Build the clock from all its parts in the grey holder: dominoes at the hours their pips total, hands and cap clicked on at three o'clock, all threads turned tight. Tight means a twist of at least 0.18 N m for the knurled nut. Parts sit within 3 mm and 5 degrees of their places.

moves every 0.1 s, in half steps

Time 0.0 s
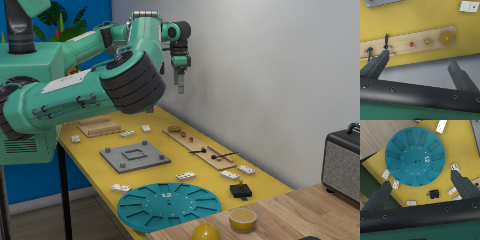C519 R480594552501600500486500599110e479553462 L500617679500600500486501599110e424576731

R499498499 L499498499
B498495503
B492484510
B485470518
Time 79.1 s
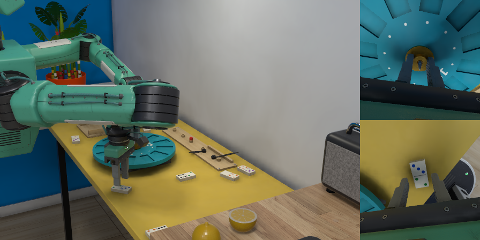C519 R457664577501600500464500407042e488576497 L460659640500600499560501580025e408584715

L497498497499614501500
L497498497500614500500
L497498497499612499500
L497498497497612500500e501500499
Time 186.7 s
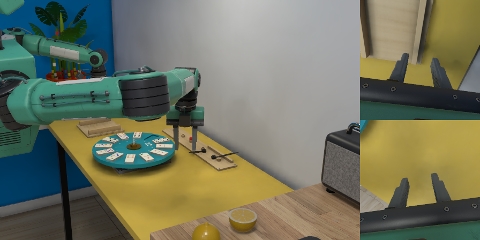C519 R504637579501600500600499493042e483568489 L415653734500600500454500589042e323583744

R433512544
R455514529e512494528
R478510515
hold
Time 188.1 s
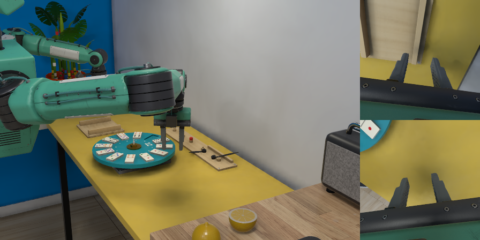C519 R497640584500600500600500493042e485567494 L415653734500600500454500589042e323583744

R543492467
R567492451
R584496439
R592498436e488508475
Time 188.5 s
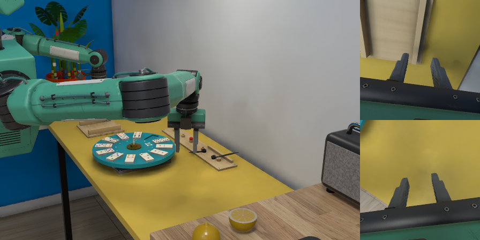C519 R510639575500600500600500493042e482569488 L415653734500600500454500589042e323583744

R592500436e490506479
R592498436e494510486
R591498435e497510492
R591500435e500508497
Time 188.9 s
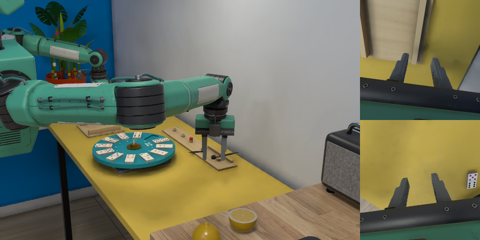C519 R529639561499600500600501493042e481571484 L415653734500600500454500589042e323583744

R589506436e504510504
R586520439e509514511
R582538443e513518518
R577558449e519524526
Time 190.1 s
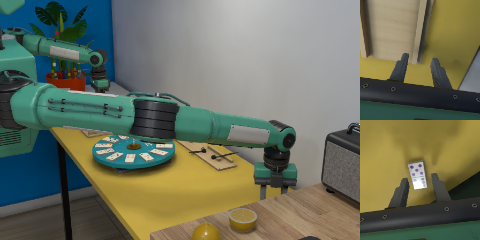C519 R567664535499600500600501493042e487583494 L415653734500600500454500589042e323583744

hold
hold
hold
R497498500
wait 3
R482476510
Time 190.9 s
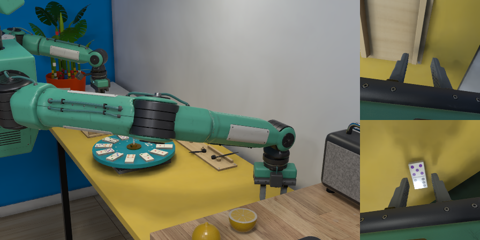C519 R566664535500600500600500493042e487583494 L415653734500600500454500589042e323583744

R464454523
R447432535
R439422541
R433416544
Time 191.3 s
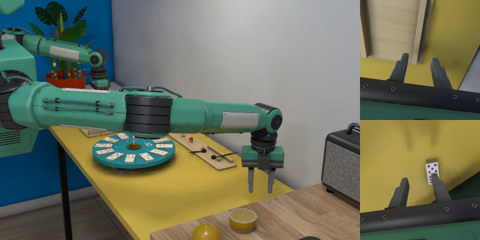C519 R557652542500600500600500493042e484577488 L415653734500600500454500589042e323583744

R430420547
R422434552e490468490
R413452558
R408472561
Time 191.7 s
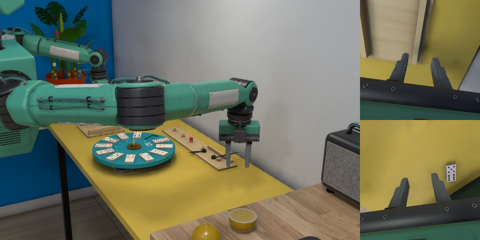C519 R541638553500600500600500493042e481571484 L415653734500600500454500589042e323583744

R404488563
R404498563
R404500566
R404500566e512486525
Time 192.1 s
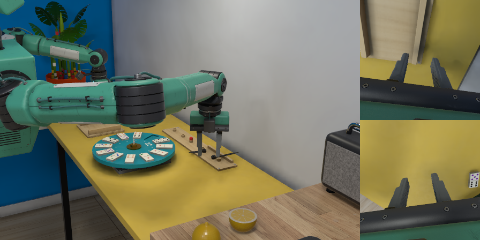C519 R521637567501600500600499493042e481570484 L415653734500600500454500589042e323583744

R404500566e515482534
R408502561
R415506554
R434512542
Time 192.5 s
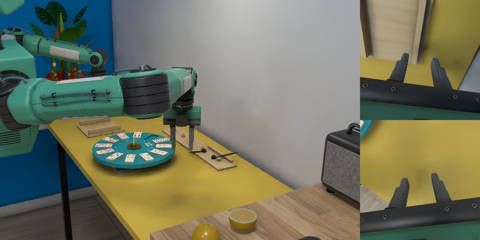C519 R502637580501600500600499493042e484567491 L415653734500600500454500589042e323583744

R455516529
R476510513
hold
hold
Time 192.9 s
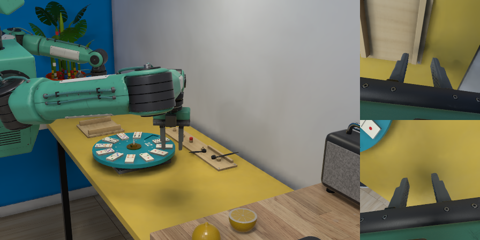C519 R496640584500600500600500493042e485567494 L415653734500600500454500589042e323583744

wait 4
R500500497
hold
hold
hold
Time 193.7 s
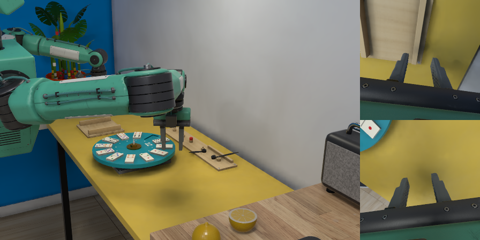C519 R496640584500600500600500493042e485567494 L415653734500600500454500589042e323583744

R521494484
R545492468e491502480
R567494451e487504471
R582496440e487510471
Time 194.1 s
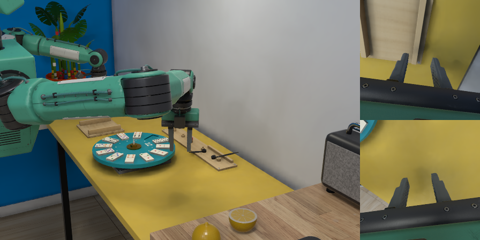C519 R505639578500600500600500493042e483568490 L415653734500600500454500589042e323583744

R592496436e487512471
R592498436e490508479
R593498434
R591498435
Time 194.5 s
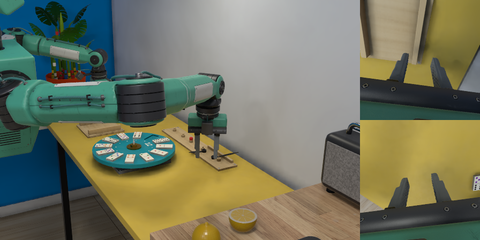C519 R524639565499600500600501493042e481570484 L415653734500600500454500589042e323583744

R591500435
R589506436
R588522440
R584538442e513516518
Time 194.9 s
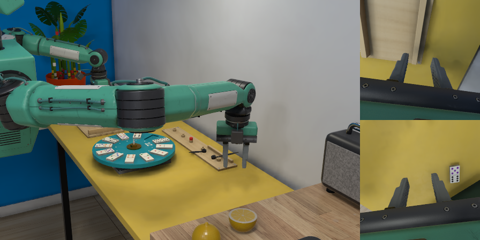C519 R544641551499600500600501493042e481573484 L415653734500600500454500589042e323583744

R575558448e516520524
R568570452e519528529
R563574458e522534535
R557570461e521534536
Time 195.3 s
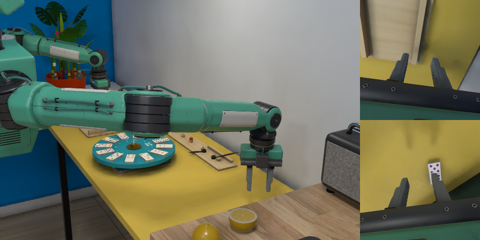C519 R559655540499600500600501493042e485579489 L415653734500600500454500589042e323583744

R545556468
R529540478
R515518490500500497500
hold
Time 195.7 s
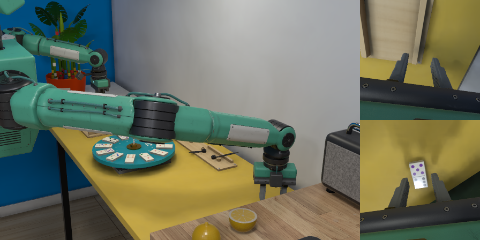C519 R566664535499600500600501493042e487583494 L415653734500600500454500589042e323583744

hold
R497498500
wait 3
R497498500
hold
hold
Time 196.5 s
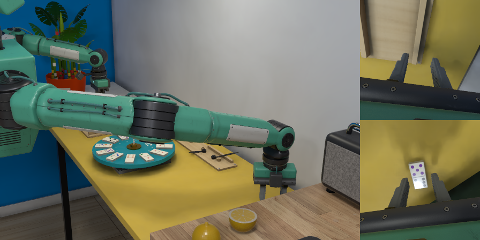C519 R566664535500600500600500493042e487583494 L415653734500600500454500589042e323583744

R482478510
R464454523
R448432534
R439420541
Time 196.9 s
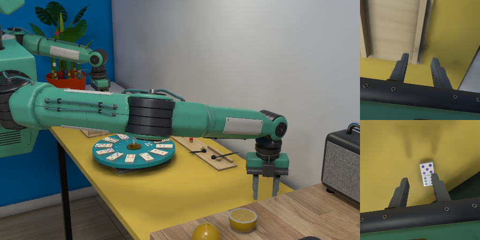C519 R560656540500600500600500493042e485579489 L415653734500600500454500589042e323583744

R432416545
R430420547e487464485
R423434551
R415452557
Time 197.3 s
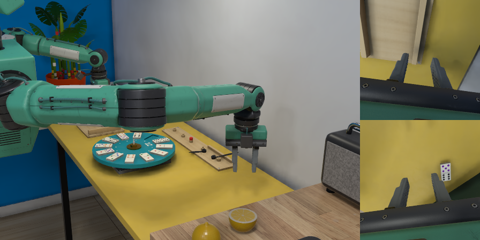C519 R546640550501600500600499493042e481572484 L415653734500600500454500589042e323583744

R408474561
R405488564
R402498564e506488514
R402500564
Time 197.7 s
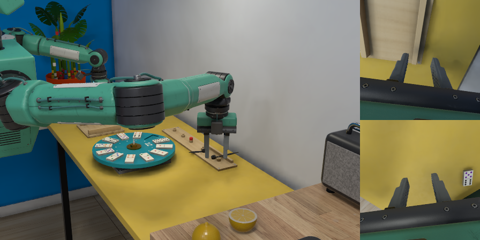C519 R526637563501600500600499493042e480570484 L415653734500600500454500589042e323583744

R404498566
R405500564
R408502561e516484538
R415506557
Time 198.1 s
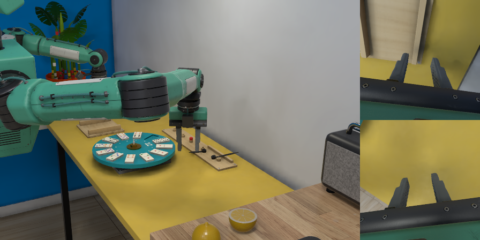C519 R506637577501600500600499493042e483567489 L415653734500600500454500589042e323583744

R433512544
R454516528
R478510512
hold
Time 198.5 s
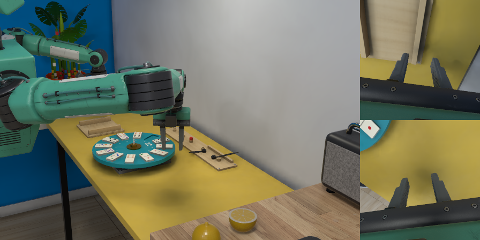C519 R496640584501600500600499493042e485567494 L415654734500600500454500589042e323583744

hold
hold
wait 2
R500500497
hold
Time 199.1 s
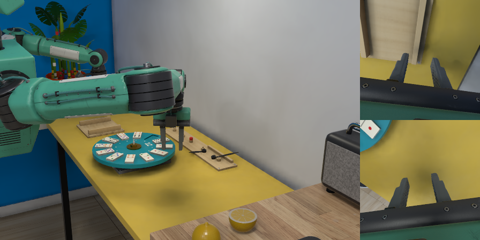C519 R496640584501600500600499493042e485567494 L415653734500600500454500589042e323583744

hold
hold
R521494484
R545490468
R567492451
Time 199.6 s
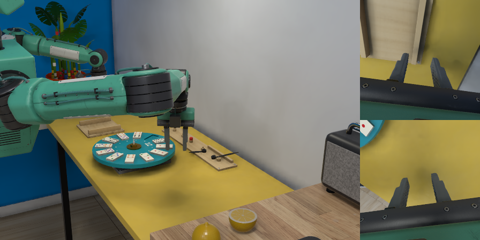C519 R501639581500600500600500493042e484567492 L415654734500600500454500589042e323583744

R584496439
R591500435e488510475
R592500436e491504483
R592498436
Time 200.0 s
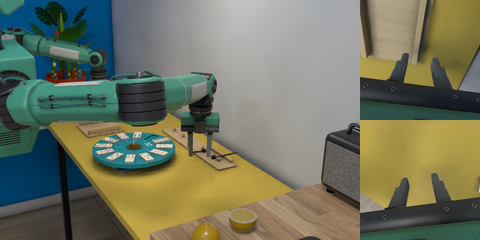C519 R520639568500600500600500493042e481570485 L415653734500600500454500589042e323583744

R591498435
R591500435
R591506435
R586522439e512508517
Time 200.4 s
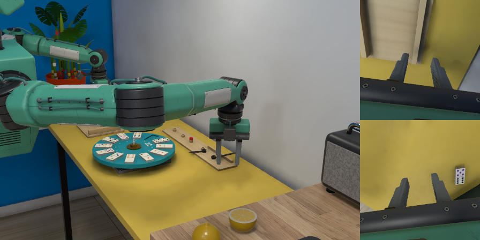C519 R539640554500600500600500493042e481572483 L415653734500600500454500589042e323583744

R582538443
R577556449
R568570452
R561574456
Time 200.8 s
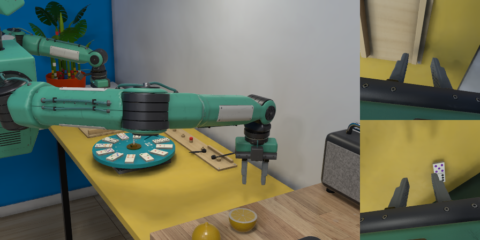C519 R556651543499600500600501493042e484577488 L415653734500600500454500589042e323584744

R557568461
R546556469
R531540480
R515520490
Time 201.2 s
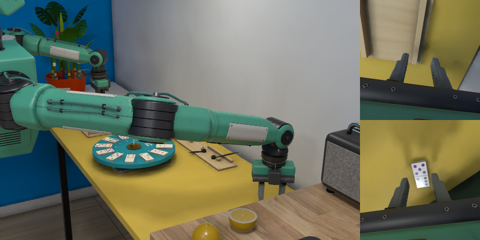C519 R566663535499600500600501493042e487583493 L415653734500600500454500589042e323584744

hold
hold
hold
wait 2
R497498500
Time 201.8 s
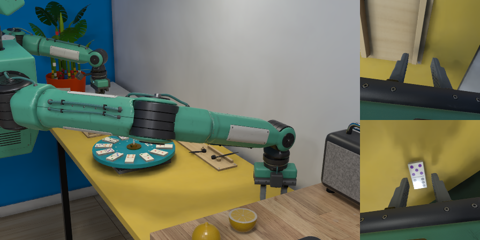C519 R567664535500600500600500493042e487584494 L415653734500600500454500589042e323584744

hold
hold
R482476510
R464454523
R447432535
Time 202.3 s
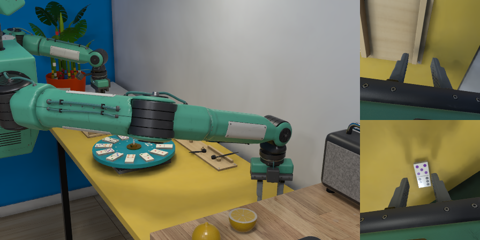C519 R563660538500600500600500493042e486581491 L415653734500600500454500589042e323584744

R437420539e485462475
R433416544e484458479
R430420547
R422436552
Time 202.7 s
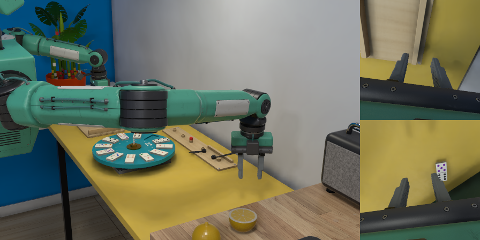C519 R550643547501600500600499493042e482573485 L415654734500600500454500589042e323584744

R413452558
R406474560
R404488563
R404496566e506486514
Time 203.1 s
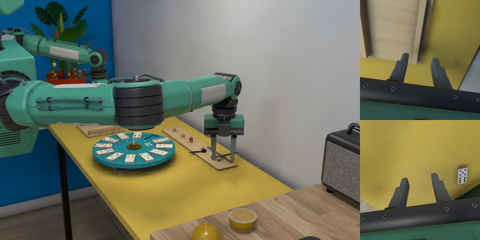C519 R531637560501600500600499493042e480571483 L415653734500600500454500589042e323584744

R404498566
R404500566
R404502563
R408502561e516486535
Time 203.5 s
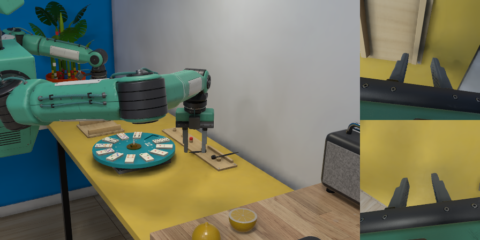C519 R511637574501600500600499493042e482568487 L415653734500600500454500589042e323583744

R416506555e518486542
R434512542e515490534
R454516528e512498525
R478510512e507504515
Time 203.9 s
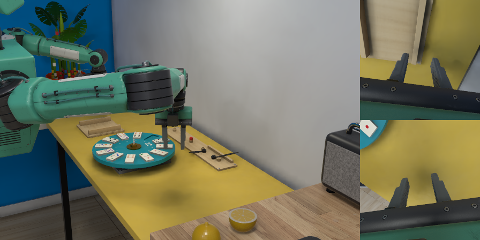C519 R497639584501600500600499493042e485566494 L415654734500600500454500589042e323583744

R492504503
hold
hold
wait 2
R500498497
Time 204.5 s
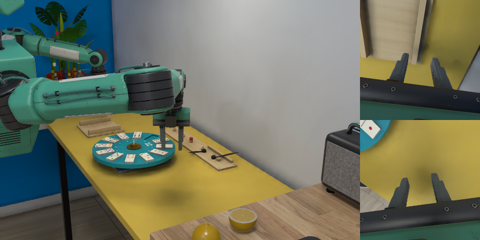C519 R496640584501600500600499493042e485566494 L415653734500600500454500589042e323584744

hold
hold
hold
R521494484
R545492468
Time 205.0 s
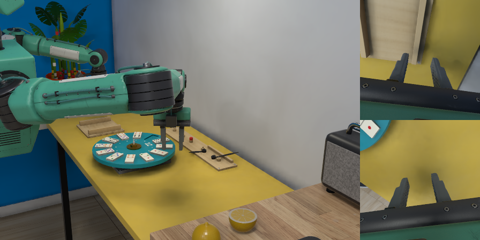C519 R498639583501600500600499493042e485567493 L415654734500600500454500589042e323584744

R570494451
R584496439
R591498435e488508475
R592498436
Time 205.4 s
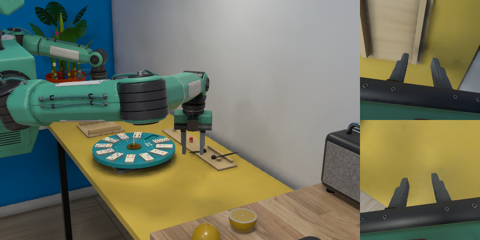C519 R514639571500600500600500493042e482569486 L415653734500600500454500589042e323583744

R592498436
R591500435
R591500435
R589506436e504502507
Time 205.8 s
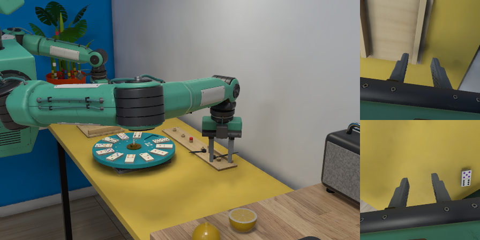C519 R534639558500600500600500493042e480572483 L415653734500600500454500589042e323583744

R586520439e512506517
R582538443
R575558448
R568570452
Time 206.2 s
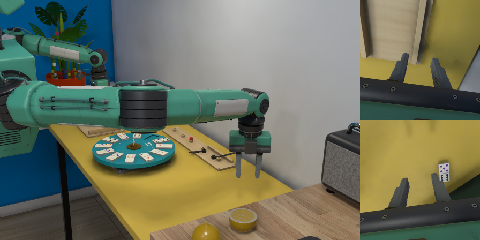C519 R552647545499600500600501493042e483575486 L415653734500600500454500589042e323583744

R561574456
R557570461
R546556469
R531540480
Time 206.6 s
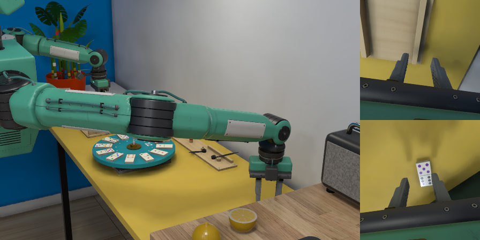C519 R564661536499600500600501493042e486582492 L415653734500600500454500589042e323583744

R514520488
hold
hold
hold
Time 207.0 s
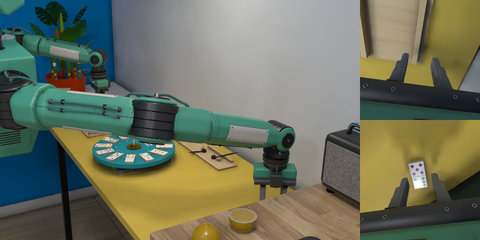C519 R566664535500600500600500493042e487584494 L415653734500600500454500589042e323583744

hold
hold
R499498501
hold
hold
R497498500
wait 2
